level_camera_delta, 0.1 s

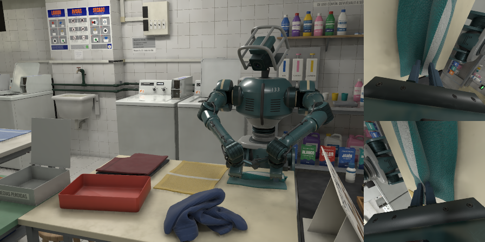R 249 543 1346, 23 72 65, -23 69 -69, 8. L 397 538 1288, 20 78 60, 23 -63 74, 21. Base. Camera 1397, 0 22 98, 100 2 0

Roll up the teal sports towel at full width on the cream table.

R500500500500500500497 L498493493491500504500 B500500500
